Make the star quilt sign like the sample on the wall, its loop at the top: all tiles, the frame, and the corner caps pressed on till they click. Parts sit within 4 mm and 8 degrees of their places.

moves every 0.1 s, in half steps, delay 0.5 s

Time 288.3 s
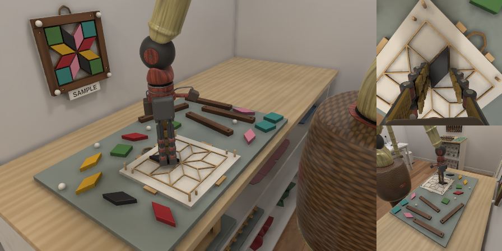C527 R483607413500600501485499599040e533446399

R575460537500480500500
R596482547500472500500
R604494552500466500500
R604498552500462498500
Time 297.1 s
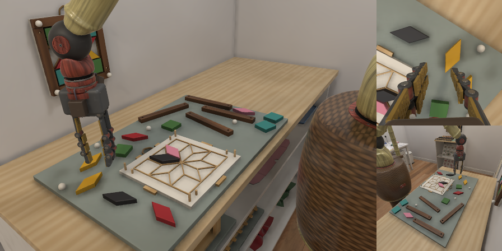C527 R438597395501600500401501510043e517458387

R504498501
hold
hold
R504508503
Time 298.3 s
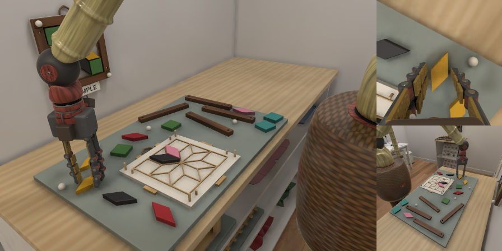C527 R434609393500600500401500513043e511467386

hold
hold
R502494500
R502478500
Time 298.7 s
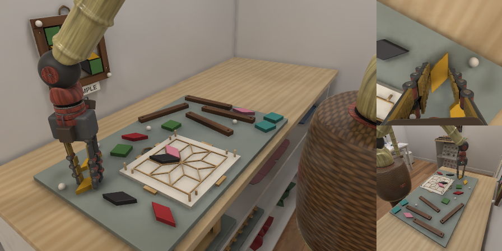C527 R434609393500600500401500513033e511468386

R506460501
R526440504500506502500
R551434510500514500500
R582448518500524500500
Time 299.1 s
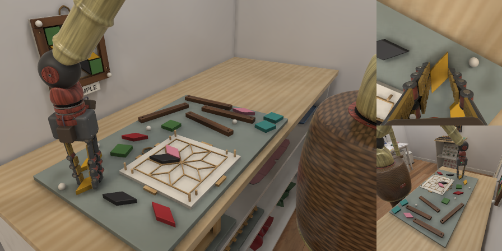C527 R434609393500600500401500513033e511468386

R608474524500532498500
R617492527500538498500
R617496527500538498500
R614498525500536498500
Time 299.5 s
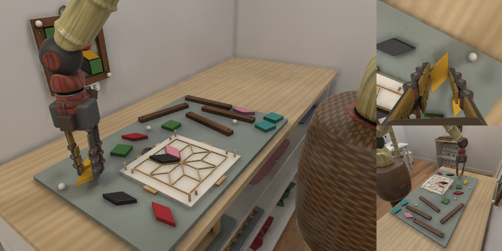C527 R439599394499600500402499518032e518457386

R604502521500532498500
R581514516500522498500
R555528512500514498500
R527528506500508498500
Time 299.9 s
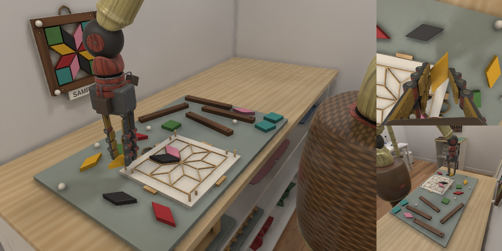C527 R463596400499600500410499543032e530445389

R510522501
hold
R504500501
hold
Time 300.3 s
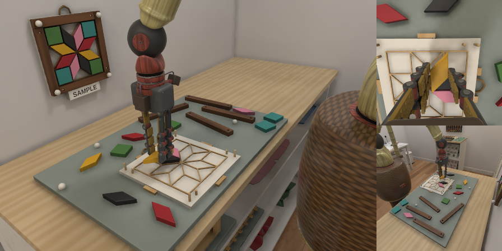C527 R481599403499600500419499558032e537441392

hold
hold
hold
R502502500
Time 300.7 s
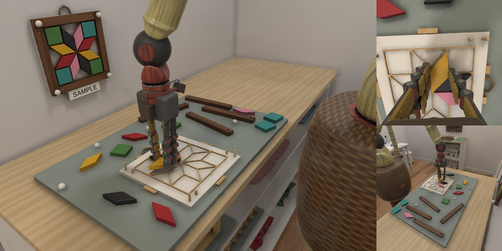C527 R482603403500600500420500559032e535443392

R502510500502502502500
R502512500
R502508498
R502506498
R504506501
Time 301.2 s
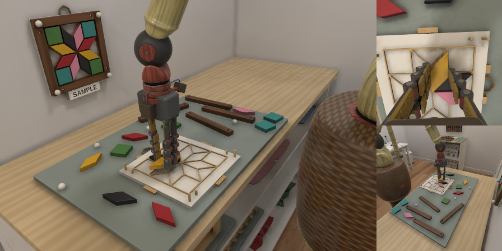C527 R482603403500600500420500559032e535443392

hold
hold
R502498500500500500510
R502498500500500500507
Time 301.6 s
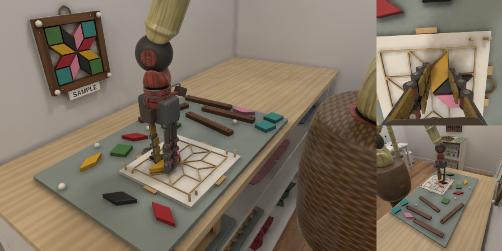C527 R481606403499600501420499560032e533445392

hold
hold
hold
hold
R504492499
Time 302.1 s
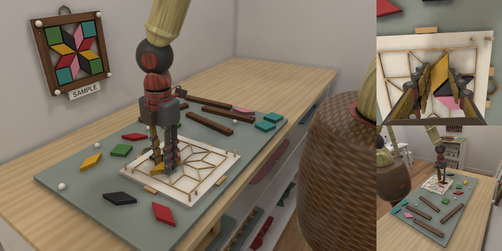C527 R482607403499600501420499560032e533446393

R504478499
R499464504500500500504
R491450519500504500500
R480444540500512500500
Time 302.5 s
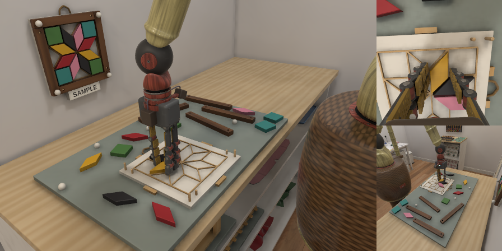C527 R481607403499600501420499560040e533446393

R462458565500522500500
R451482584498530500500
R446494593500534500500
R444496593500536500500
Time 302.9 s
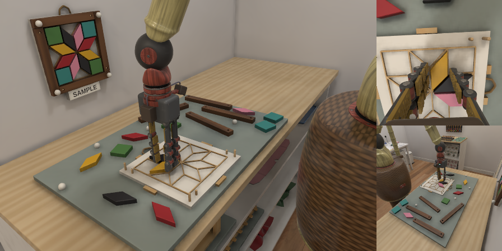C527 R481602404499600501420499560040e536442393

R446496591502538500500
R448496589502538500500
R451502586502534502500
R454512578502530502500
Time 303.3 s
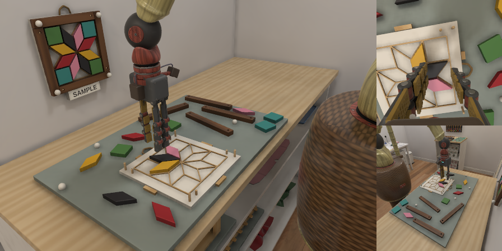C527 R472595419499600500433500574044e534444401

R467528558502522502500
R481536534502514502500
R494532513
R502520502502502502500
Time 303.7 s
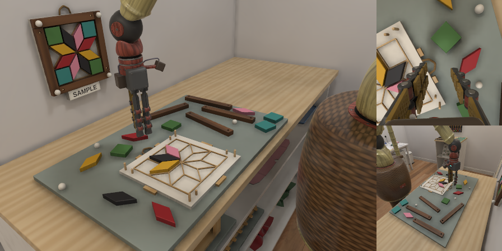C527 R460595439500600500456500590044e529453411

hold
R504500499
R502496500500500500500
hold
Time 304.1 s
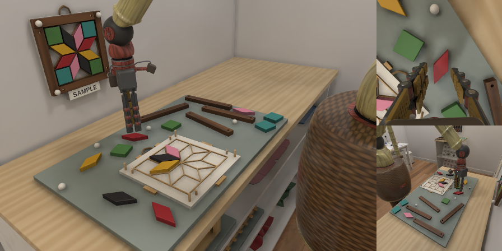C527 R453602450500600500470500595044e524462417

hold
R502508500
R504518501
R504522501
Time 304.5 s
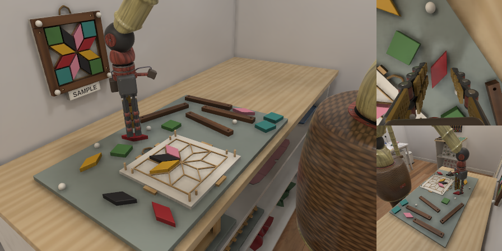C527 R453604450499600501470499595044e523462417

R502516500500500502460
R504508499500500500460
R504498499500500500460
hold
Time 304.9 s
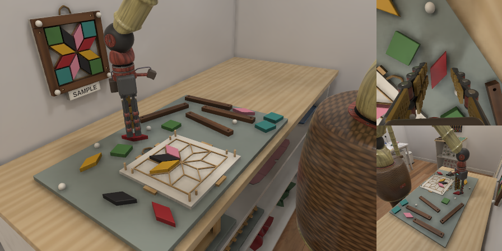C527 R453606450500600501470499595044e523464417

R504496501
R504498501500500500460
hold
hold
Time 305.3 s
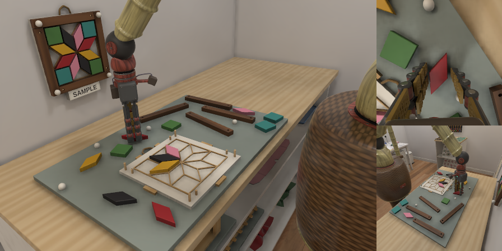C527 R453610451500600501470499595044e522466418

hold
hold
R502494500
R502478500
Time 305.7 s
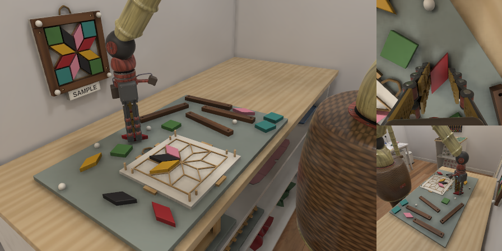C527 R453609450500600501470499595033e522466418

R505456497500496500500
R517438478500484500500
R535432455500470500500
R553450427500450500500
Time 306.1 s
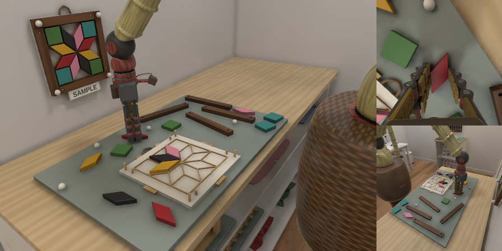C527 R453609450500600501470499595033e522466418

R568476409500432500500
R571494401498422498500
R569496405498418498500
R568498407498418498500
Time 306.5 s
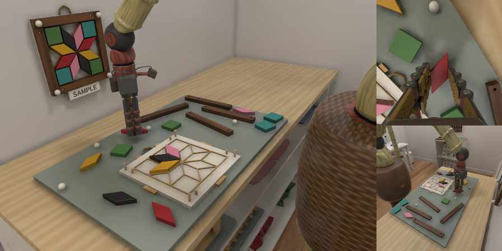C527 R455600447499600501462499593032e527455413

R569498405498420500500
R571498405498426500500
R566500411500434498500
R551514429500450498500
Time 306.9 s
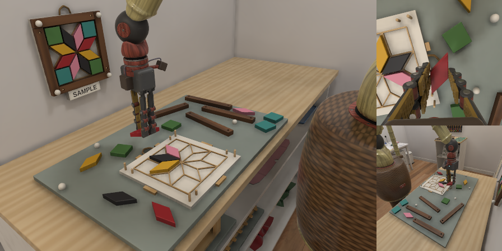C527 R469595428499600501421499562032e535444403

R535528453498466500500
R517530478498482500500
R507522495498494500500
R504510499
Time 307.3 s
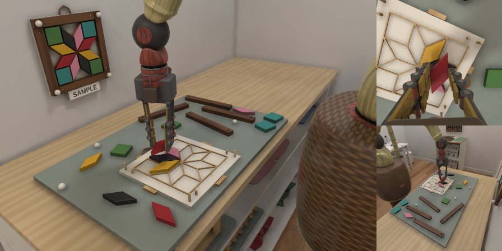C527 R483596407499600501400499508032e541438392

hold
hold
hold
hold
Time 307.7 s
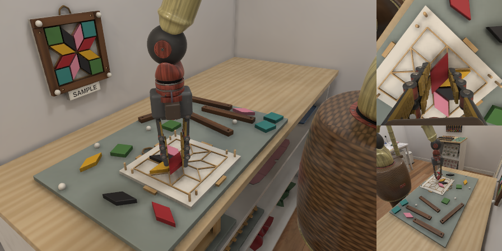C527 R489601398500600501401500485032e539440389

hold
R502504500
R502510498
R502512498
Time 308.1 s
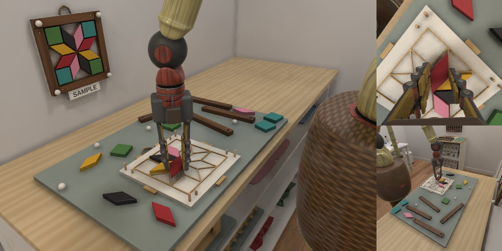C527 R490602398500600500401500486032e539440389

R500508500
R502506500
R504506501
hold
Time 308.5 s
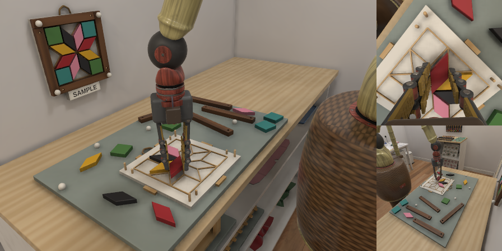C527 R490603398500600500401500486032e538442389

hold
hold
R502498500500500500510
R502498500500500500507
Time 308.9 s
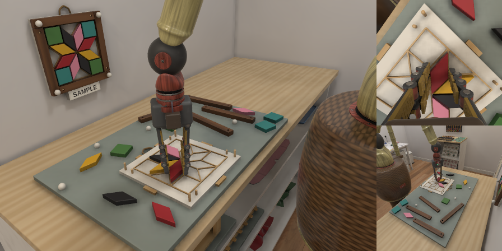C527 R489606397500600500401500486032e537443389

hold
hold
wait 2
R502494498
R502478498
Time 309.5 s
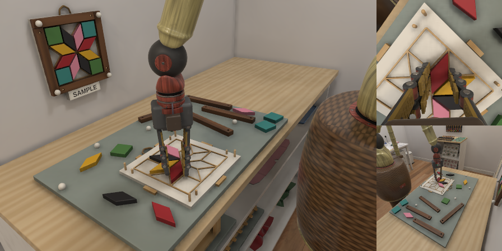C527 R489607398500600500401500486032e537443390

R503462496500500500504
R500448476500498500500
R493444450500494500500
R488460419500488500500
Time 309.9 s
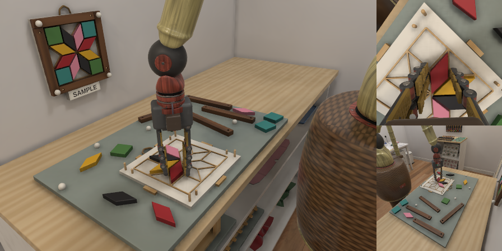C527 R489606397500600500401500486040e537443389

R483484398500486500500
R481502394500486500500
R482512404498486500500
R490526430498490500500
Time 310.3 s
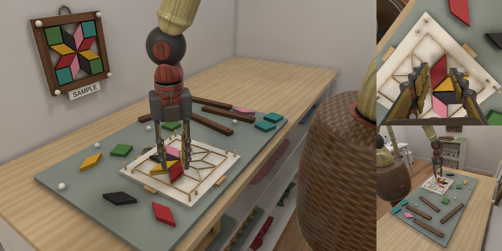C527 R488597392500600500401500484040e542437385

R494536459498492500500
R501534482
R501522496
R504508501
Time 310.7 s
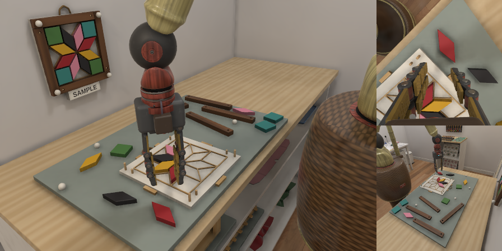C527 R484597370500600501404500473044e540438373

hold
hold
hold
R502510500500500502500
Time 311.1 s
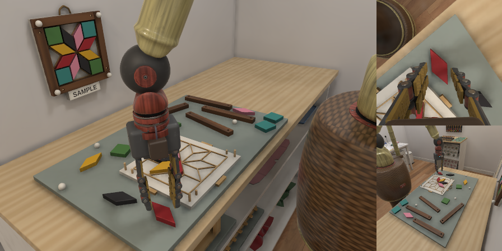C527 R483604365500600501405501470044e535443370

R502520500
R502522500
R500516500500500500460
R502506500500500500460
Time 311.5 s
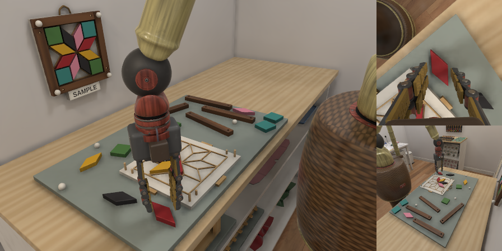C527 R483604364500600500405500470044e535443370

R504498501500500502460
R504496501
hold
R502496500500500500461
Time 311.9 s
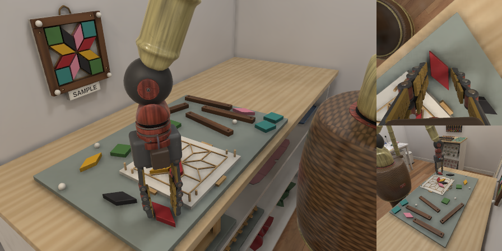C527 R483609364500600500405500470044e532447370

hold
hold
hold
hold
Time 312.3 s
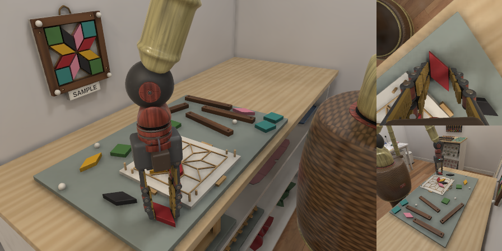C527 R483609365499600500405499470033e533447370

R502494498
R502480498
R504460503500502500500
R507442521500508500500
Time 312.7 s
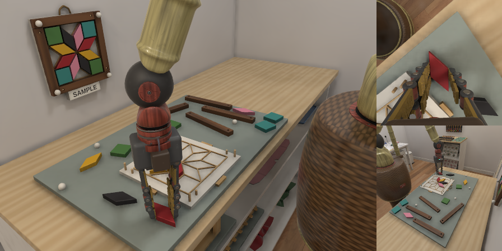C527 R483609365499600500405499470033e533447370

R514436544500518500500
R519452576500532500500
R523474602500544498500
R526490613500554498500
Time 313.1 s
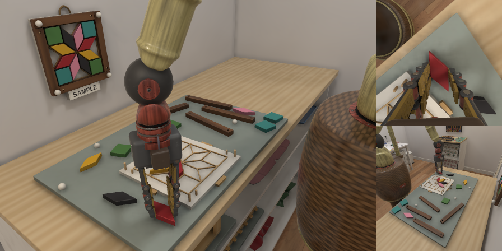C527 R483605364499600500404499470032e535444370

R528498613502558498500
R528500613502558500500
R528498613502558500500
R526498609502552500500
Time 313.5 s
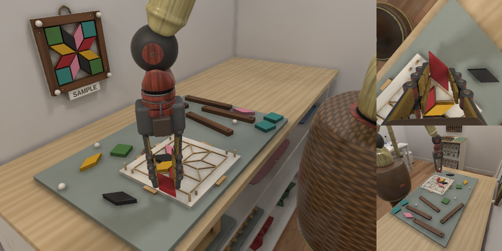C527 R486596380499600500400499493032e542437379

R524502599502544498500
R519516576502534498500
R512528552504522501500
R508528525504510501500
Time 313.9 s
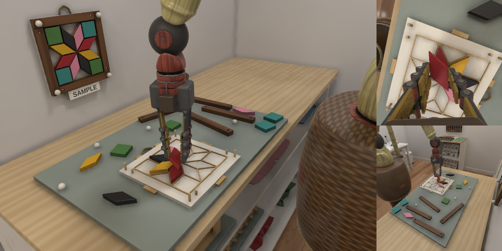C527 R492596405499600499406499535032e545436393

R503520507502504500500
R502510500
hold
hold
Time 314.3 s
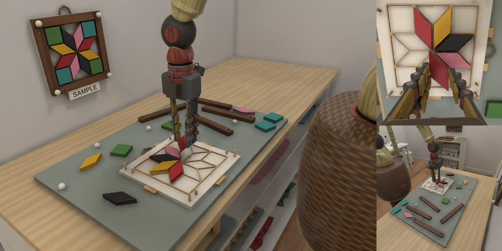C527 R496599422499600500419500558032e545439402

hold
R504504499
R504512499
R504514499
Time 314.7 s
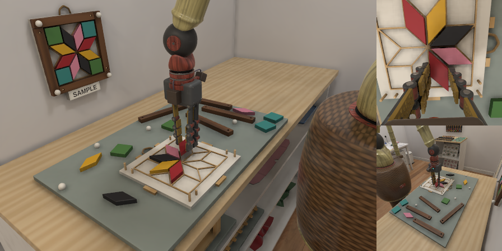C527 R496602423499600501420499560032e543441403

R502510500
R502506500
R504504501
R504502501
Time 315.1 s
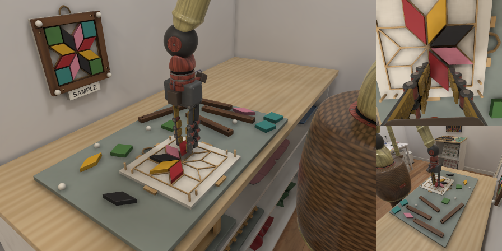C527 R496604422499600501420499560032e542442404

hold
Re480502509
hold
hold
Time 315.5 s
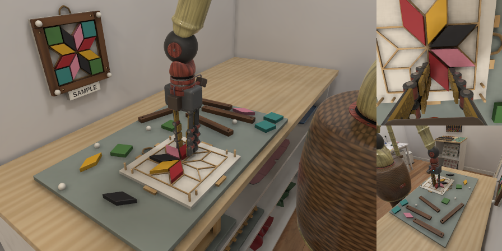C527 R496606422499600501420499560032e541443404

R502498498500500500510
R502498498500500500507
hold
hold
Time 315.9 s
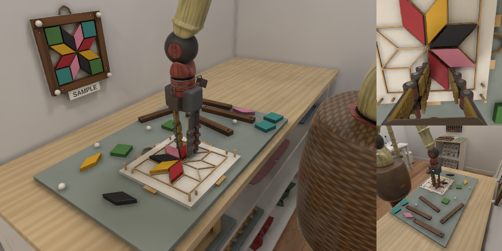C527 R496607423499600501420499560032e540443405

hold
hold
R504492501
R504478501
R498460502500498500520
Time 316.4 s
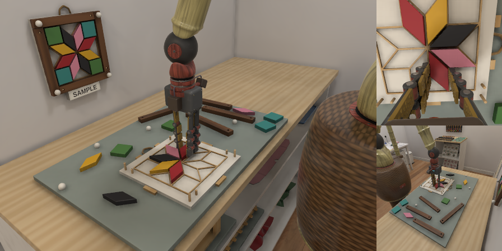C527 R496607422500600501420499560038e540443405

R475446504500494500500
R446444508498490500500
R413460515498484500500
R390484518500478500500
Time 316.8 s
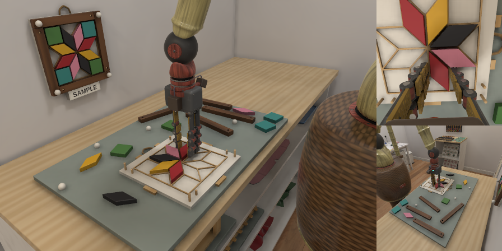C527 R496605422500600501420499560040e541442404

R382496519500474500500
R384496521500472500500
R390500518500474502500
R403508516499478504500
